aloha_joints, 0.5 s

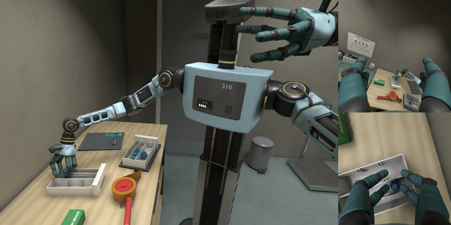R joints 2 51 7 68 -112 64 -134, 468 -555 78, 41 13 -90, 30 -95 0, 25, tips 19 -20 131, 19 21 131, -19 19 131, -19 -19 131. L joints 58 46 5 128 -80 73 -57, 380 136 691, 48 -87 -7, -80 -47 38, 112, tips 19 66 131, 19 -66 131, -19 -66 131, -19 66 131. Torso joints 861. Base. Camera 800 223 679, -78 -50 -37, -55 83 4
[1.005, 0.797, 0.083, 2.239, -1.389, 1.276, -0.991, 1.00, 0.019, 0.066, 0.131, 0.019, -0.066, 0.131, -0.019, -0.066, 0.131, -0.019, 0.066, 0.131, 0.043, 0.888, 0.124, 1.179, -1.961, 1.123, -2.340, 0.22, 0.019, -0.020, 0.131, 0.019, 0.021, 0.131, -0.019, 0.019, 0.131, -0.019, -0.019, 0.131, 0.861, 0.000, 0.000, 0.000]

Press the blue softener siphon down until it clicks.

[1.005, 0.797, 0.083, 2.239, -1.389, 1.276, -0.990, 1.00, 0.019, 0.066, 0.131, 0.019, -0.066, 0.131, -0.019, -0.066, 0.131, -0.019, 0.066, 0.131, 0.033, 0.889, 0.129, 1.186, -1.959, 1.122, -2.338, 0.10, 0.019, -0.012, 0.131, 0.019, 0.013, 0.131, -0.019, 0.011, 0.131, -0.019, -0.014, 0.131, 0.861, 0.000, 0.000, 0.000]
